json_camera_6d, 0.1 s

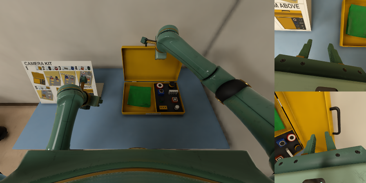R 113 -228 588, 0 -17 99, 0 -99 -17, 28. L -229 50 571, 3 14 99, 98 19 -5, 48. Base. Head 0 56. Camera 676, 0 -56 -83
{"right": {"position": [0.113, -0.228, 0.588], "rotation": [-1.000, 0.004, 0.002, -0.005, -0.985, -0.171], "gripper": 0.028}, "left": {"position": [-0.229, 0.050, 0.571], "rotation": [0.192, -0.972, 0.137, 0.981, 0.186, -0.055], "gripper": 0.048}, "base": [0.000, 0.000, 0.000], "head": [0.001, 0.976]}

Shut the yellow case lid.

{"right": {"position": [0.114, -0.283, 0.593], "rotation": [-1.000, 0.009, 0.010, -0.011, -0.982, -0.188], "gripper": 0.025}, "left": {"position": [-0.251, 0.064, 0.552], "rotation": [0.005, -0.987, 0.160, 1.000, 0.006, 0.003], "gripper": 0.048}, "base": [0.000, 0.000, 0.000], "head": [0.001, 0.976]}
